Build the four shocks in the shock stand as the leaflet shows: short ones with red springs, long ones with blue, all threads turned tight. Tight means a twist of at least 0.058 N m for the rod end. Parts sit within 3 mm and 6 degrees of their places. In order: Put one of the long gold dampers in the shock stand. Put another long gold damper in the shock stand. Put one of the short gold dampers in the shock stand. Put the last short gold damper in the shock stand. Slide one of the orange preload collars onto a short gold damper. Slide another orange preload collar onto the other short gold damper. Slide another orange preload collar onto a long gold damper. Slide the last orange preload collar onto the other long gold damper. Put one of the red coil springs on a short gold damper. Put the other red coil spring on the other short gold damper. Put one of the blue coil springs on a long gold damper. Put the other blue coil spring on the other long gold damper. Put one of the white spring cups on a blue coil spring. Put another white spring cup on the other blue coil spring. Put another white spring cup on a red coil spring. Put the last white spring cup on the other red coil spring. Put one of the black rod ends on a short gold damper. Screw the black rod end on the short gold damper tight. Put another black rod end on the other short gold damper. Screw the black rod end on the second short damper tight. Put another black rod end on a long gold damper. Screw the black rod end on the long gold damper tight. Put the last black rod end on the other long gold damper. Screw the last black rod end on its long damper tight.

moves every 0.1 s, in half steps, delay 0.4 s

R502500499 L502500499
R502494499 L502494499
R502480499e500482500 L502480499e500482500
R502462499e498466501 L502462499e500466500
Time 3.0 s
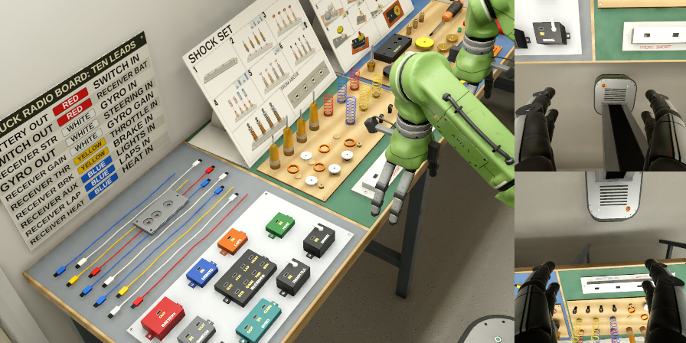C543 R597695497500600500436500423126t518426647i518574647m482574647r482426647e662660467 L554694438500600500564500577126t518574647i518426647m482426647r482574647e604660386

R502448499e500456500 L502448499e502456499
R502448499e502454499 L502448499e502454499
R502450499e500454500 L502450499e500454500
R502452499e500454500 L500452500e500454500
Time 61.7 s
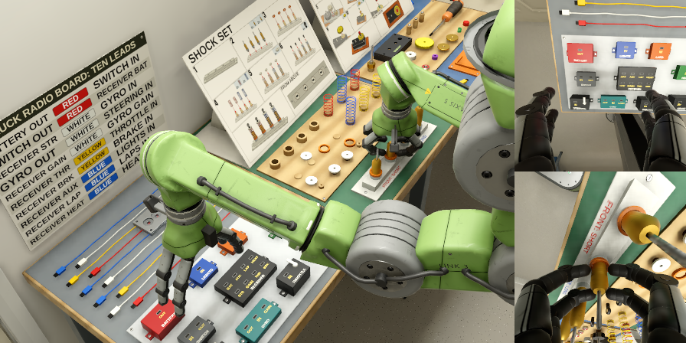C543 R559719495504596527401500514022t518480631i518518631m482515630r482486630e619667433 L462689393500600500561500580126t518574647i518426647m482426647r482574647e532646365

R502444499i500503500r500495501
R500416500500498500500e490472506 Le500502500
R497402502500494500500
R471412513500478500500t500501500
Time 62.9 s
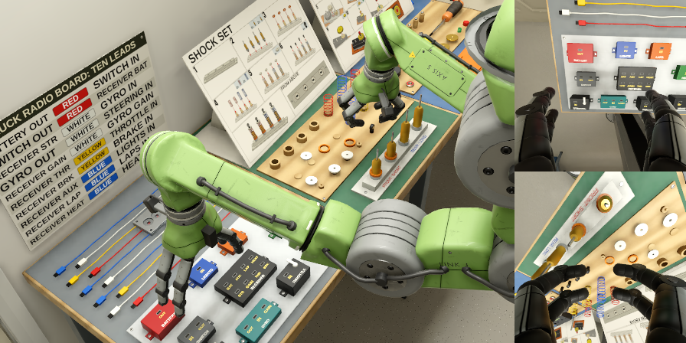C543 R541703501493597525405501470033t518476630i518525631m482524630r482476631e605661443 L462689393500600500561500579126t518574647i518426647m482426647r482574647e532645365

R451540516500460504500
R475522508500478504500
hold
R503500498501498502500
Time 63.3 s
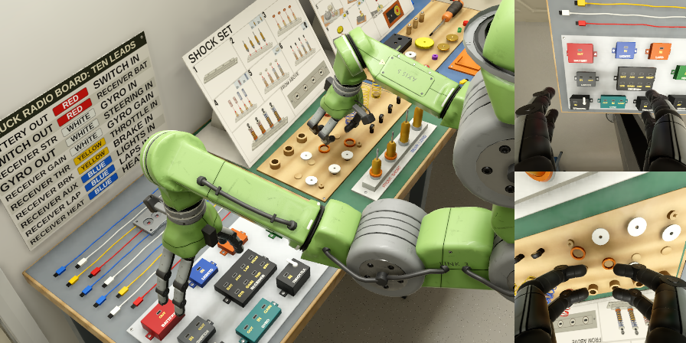C543 R523717507483597518429501430033t518476630i518525631m482524630r482476631e595662451 L462689393500600500561500580126t518574647i518426647m482426647r482574647e532645365

R503500498
hold
R501504502e497514502
R501524502e497514502
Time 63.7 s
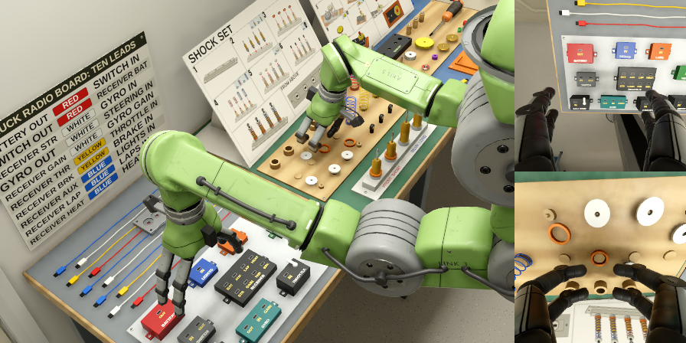C543 R518721509480597515439500421033t518476630i518525631m482524630r482476631e593661453 L462689393500600500561500580126t518574647i518426647m482426647r482574647e533645365

R501542502
R500530500
R502512499
hold
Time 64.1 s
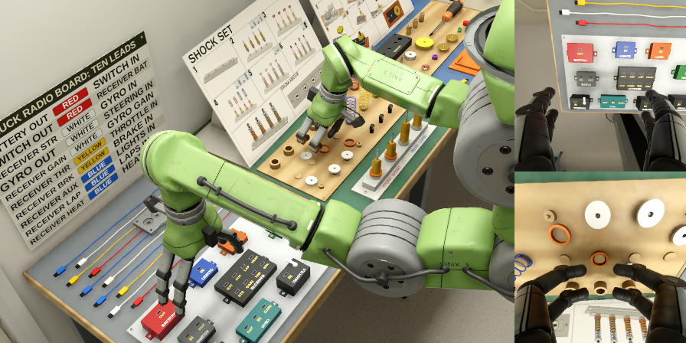C543 R518722509479597516439500421033t518476630i518525631m482524630r482476631e593664453 L462689392500600500561500580126t518574647i518426647m482426647r482574647e532646365

hold
Rt500502501i500498501m500498501r500503500
Rt500505501i500496501m500496501r500505500
Rr500505500
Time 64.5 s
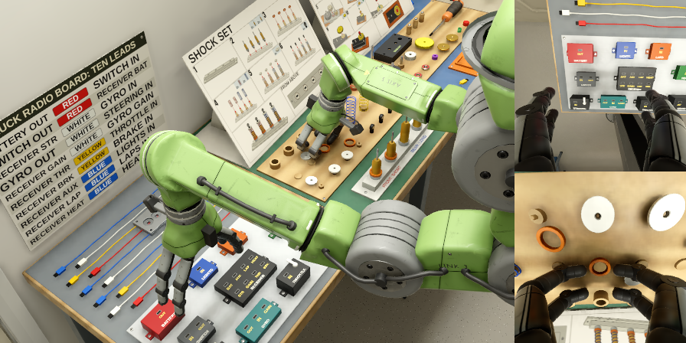C543 R518726509479597516439500421032t518476630i518524630m482524630r482476631e593664453 L462689392500600500561500580126t518574647i518426647m482426647r482574647e532646365

Rt500503500i500495500m500495500r500505500
Rt500502500i500495501m500495500r500504500
Rt500499499i500498499m500498498r500502498
Rt500501498i500496498m500496497r500504497
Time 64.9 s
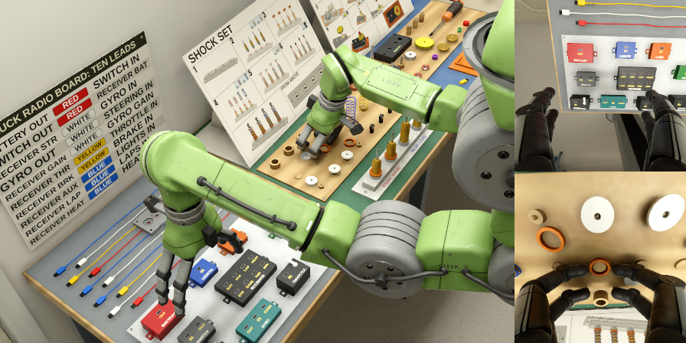C543 R518726509479597516439500421026t518480631i518521630m482521631r482479631e593664453 L462689392500600500561500580126t518574647i518426647m482426647r482574647e532646365

hold
Rt500503499i500495499m500496499r500504499
hold
Rt500503500r500502500
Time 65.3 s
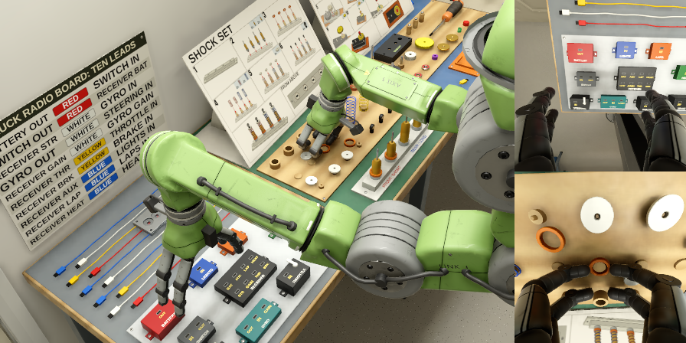C543 R518727509479597516439500421024t518479630i518519630m482517629r482483629e593664453 L462689392500600500561500580126t518574647i518426647m482426647r482574647e532646365

R503494501i500495499
R503488501
R502478499t500504499i500494499m500498500r500502500
R506466499500502500500t500504499i500496499m500499501r500501501
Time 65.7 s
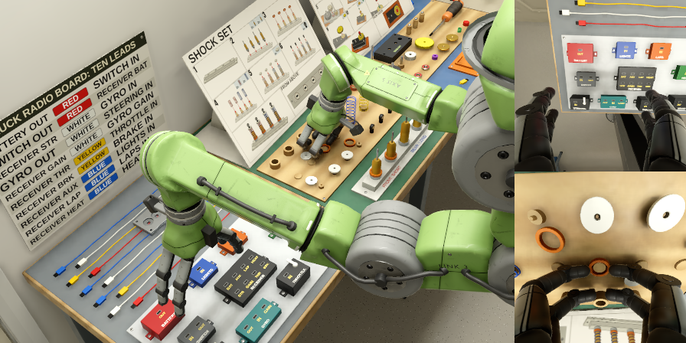C543 R518727509479597516439500421023t518480630i518519630m482513628r482487628e593664453 L462689392500600500561500580126t518574647i518426647m482426647r482574647e532646365

R521448499500512500500t500503499m500500501r500500501
R539434499500524500500
R566432497500540500500
R590436497500554500500m500501501r500499501
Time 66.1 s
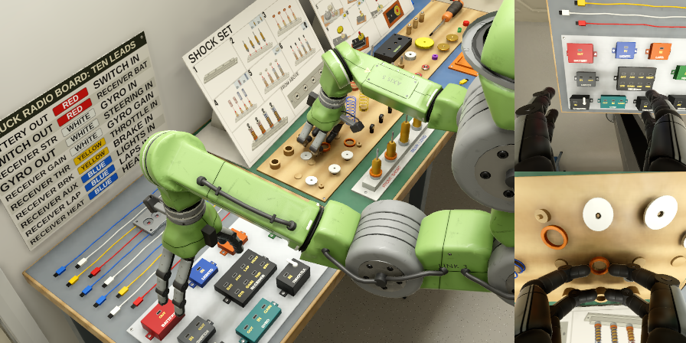C543 R518723509479597516439500421022t518481630i518518631m482512628r482488628e593663453 L462689393500600500561500580126t518574647i518426647m482426647r482574647e532646365

R604442498499562498500t500502500i500497499m500502501r500498501
R606442497499564498500t500501500
R606442497499564498500
R606442497499564498500i500498499m500501500r500498500
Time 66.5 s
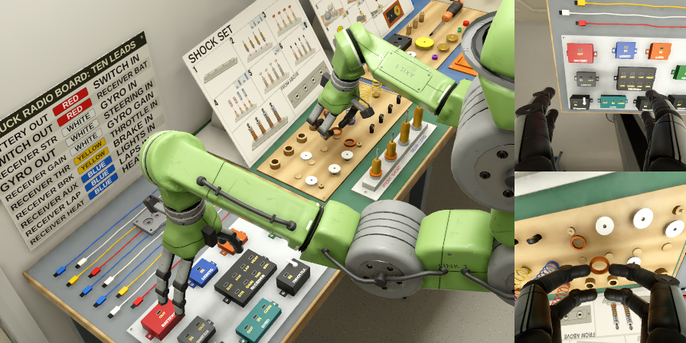C543 R530710509483596521421499439022t518481631i518518631m482513629r482488629e600663448 L462689393500600500561500580126t518574647i518426647m482426647r482574647e532646365

R607446496499564498500m500501500
R604456493498562497500
R577490493498546497500
R546522495499528498500t500502499i500498499r500501500
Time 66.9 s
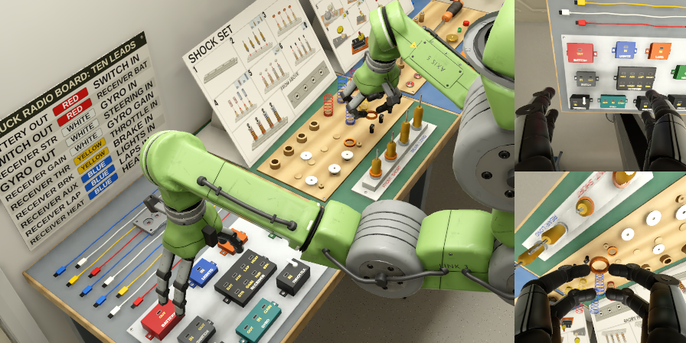C543 R552698509493596526402499479022t518481631i518518631m482514630r482486630e609662442 L462689393500600500561500580126t518574647i518426647m482426647r482574647e532646365

R522528498501514497500i500497499m500499500
Rt500503499i500496499m500498500r500502500
Rr500502500
hold
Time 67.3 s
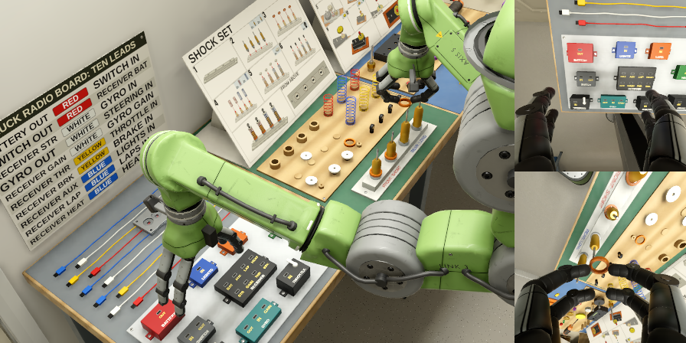C543 R568695508502597526401499511022t518480631i518518631m482515630r482485630e614661438 L463689392500600500561500580126t518574647i518426647m482426647r482574647e532646365

R502502499t500502499
R502522499i500497498m500501500r500499500
R502544499502500499500
R500552500
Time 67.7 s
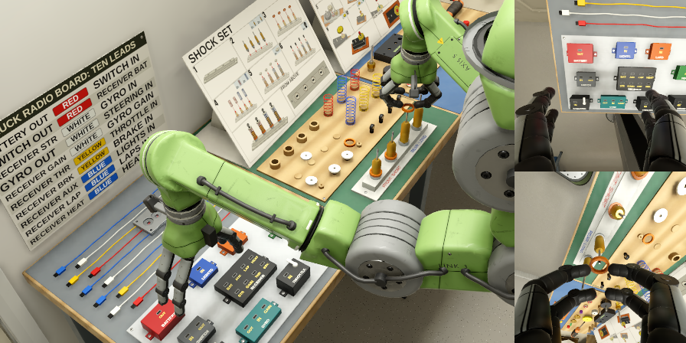C543 R569696508503597526401500514021t518481631i518518631m482513630r482487630e614662437 L462689393500600500561500580126t518574647i518426647m482426647r482574647e532646365

R500546500503500501500i500497499m500501500
R502536499
R502532496i500498499
R502536499
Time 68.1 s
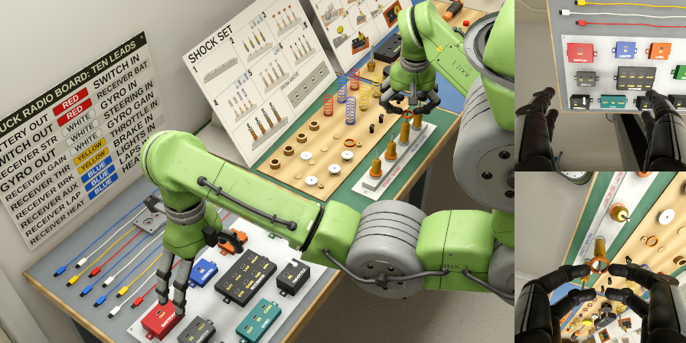C543 R569703508504596526401501514021t518481631i518518631m482514630r482486630e615665436 L462689393500600500561500580126t518574647i518426647m482426647r482574647e532646365

R502544499t500501499
R502542499
R502536499
R502520499t500502499i500497499
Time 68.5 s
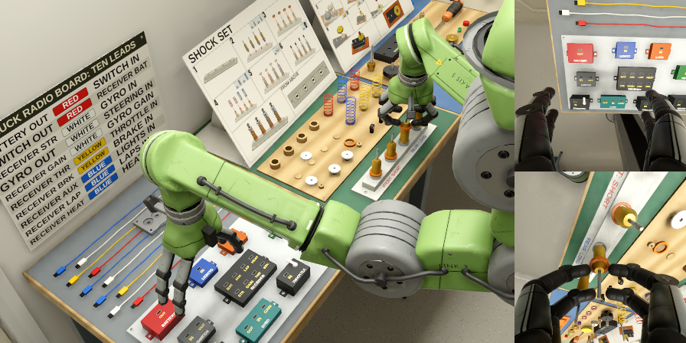C543 R568711508504596527401500514022t518481631i518518631m482515630r482486630e616667435 L462689393500600500561500580126t518574647i518426647m482426647r482574647e532646365

Rm500499500
hold
hold
Rt500501500i500498500
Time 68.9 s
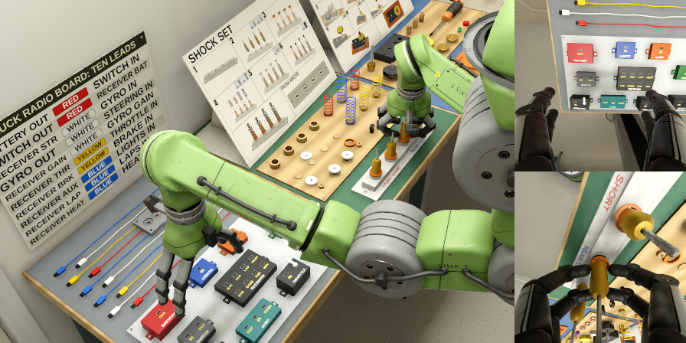C543 R568719508504596527401500514022t518481631i518518631m482515630r482486630e617669434 L462689393500600500561500580126t518574647i518426647m482426647r482574647e532646365

Rt500499500i500500499m500501500
Ri500501500m500502500r500499500
Rt500498500i500502500m500503500r500498500
Rt500497500i500504500m500506500r500494500
R502494499t500495500i500506500m500509501r500491501
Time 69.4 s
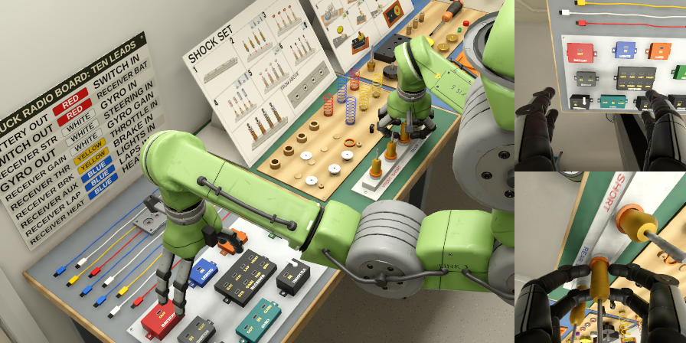C543 R569719508504596527401500514022t518481631i518518631m482514630r482486630e617669434 L462689393500600500561500580126t518574647i518426647m482426647r482574647e532646365

R502474499r500492501
R502448499t500498500
R502420499m500502500r500497500
R499402498500498500500
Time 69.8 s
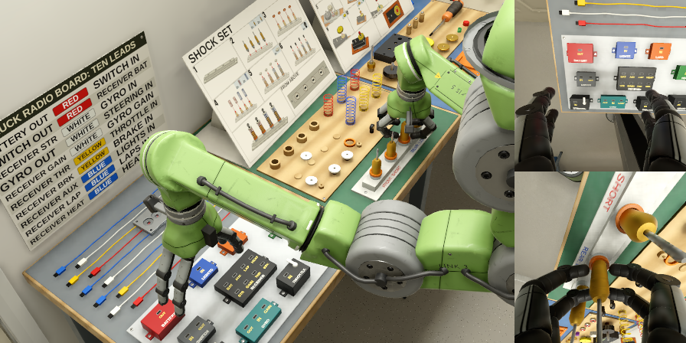C543 R568719508504596527401500514027t518478631i518521631m482518630r482483630e617669434 L462689393500600500561500580126t518574647i518426647m482426647r482574647e532646365

R488396503500494500500
R471406506499486498500
R438438514497472499500
R411476519497458499500e451476546 Le500502500
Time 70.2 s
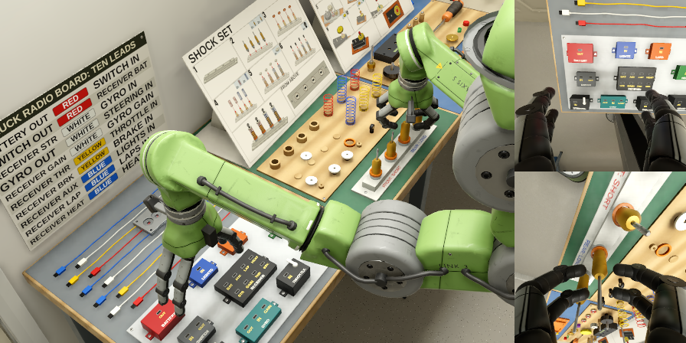C543 R568706508503596528401500513034t518475631i518525631m482524631r482476631e616665436 L462689393500600500561500580126t518574647i518426647m482426647r482574647e532646365

R397510523497452499500
R400532521498452501500
R414558517498458501500
R435576512499466503500
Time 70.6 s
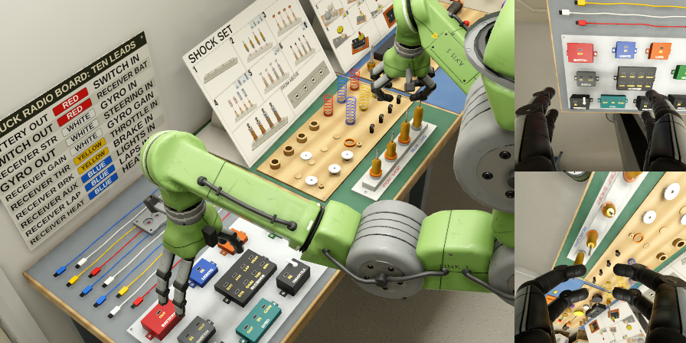C543 R559691510500596527400500499034t518475631i518525631m482524631r482475631e608660444 L463689392500600500561500580126t518574647i518426647m482426647r482574647e532646365

R461594505501480502500
R482600501502490503500
R495588499
R502566499
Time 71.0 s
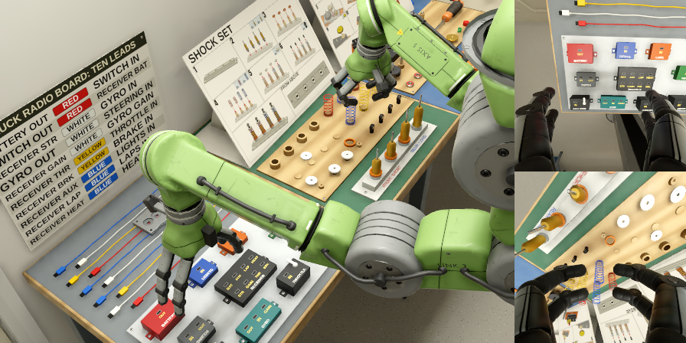C543 R540699514493597524405501468034t518475631i518525631m482524631r482475631e599661450 L462689393500600500561500579126t518574647i518426647m482426647r482574647e532646365

R503538498
hold
hold
hold
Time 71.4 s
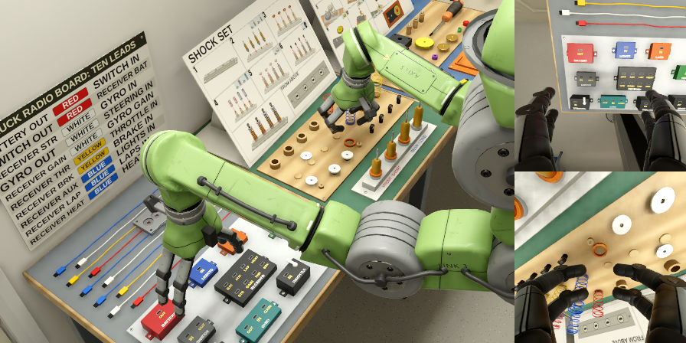C543 R535717515491597523408501462034t518475631i518525631m482524631r482475631e600665450 L462689393500600500561500580126t518574647i518426647m482426647r482574647e532646365

R502522499
R500542500
R502536499
hold
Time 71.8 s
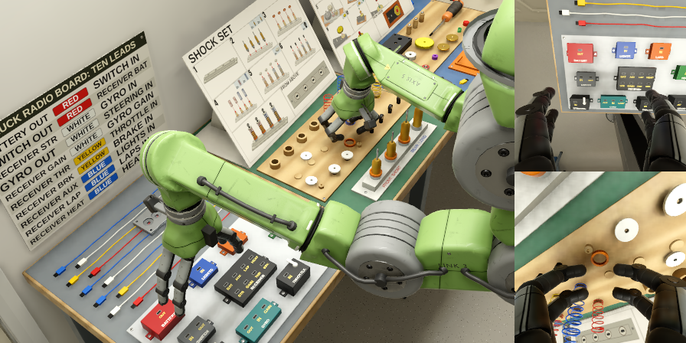C543 R536721515490597524408500462034t518475631i518525631m482524631r482475631e600666449 L462689393500600500561500580126t518574647i518426647m482426647r482574647e532646365

hold
Rt500504500i500497500m500497500r500503500
Rt500506500i500495500m500495500r500505500
R502502499m500495500
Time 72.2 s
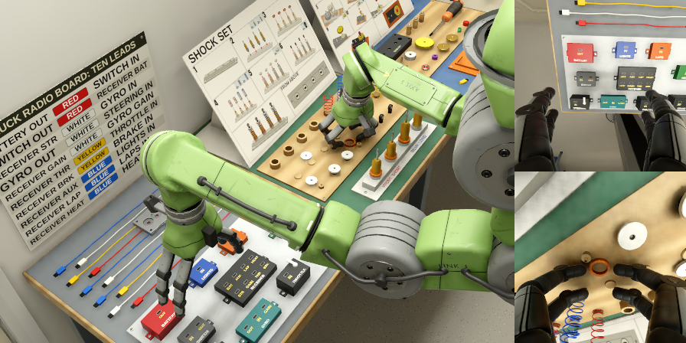C543 R535726515490597524408500462033t518475631i518524630m482524631r482475631e600667449 L462689393500600500561500580126t518574647i518426647m482426647r482574647e532646365

Ri500495500m500495500r500505500
Rt500497500i500500501m500499500r500502500
Rt500499499i500498499m500497498r500502498
Rt500501499i500496499m500496498r500504498
